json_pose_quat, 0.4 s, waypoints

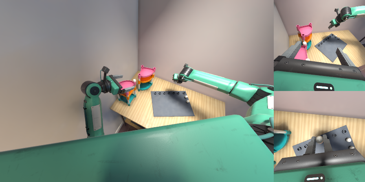R 618 -456 1004, 42 -16 -89, -35 -94 1, 23. L 493 -1 1215, 46 -77 -44, -86 -51 0, 110. Base. Camera 125 -13 1651, 55 -8 -83, -15 -99 0
{"right": {"position": [0.618, -0.456, 1.004], "rotation": [0.044, 0.958, -0.170, 0.227], "gripper": 0.023}, "left": {"position": [0.493, -0.001, 1.215], "rotation": [0.261, 0.736, -0.420, 0.461], "gripper": 0.110}, "base": [0.000, 0.000, 0.000]}

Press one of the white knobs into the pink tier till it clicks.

{"right": {"position": [0.677, -0.331, 1.071], "rotation": [0.021, 0.970, -0.070, 0.232], "gripper": 0.000}, "left": {"position": [0.492, -0.001, 1.215], "rotation": [0.262, 0.737, -0.420, 0.461]}}
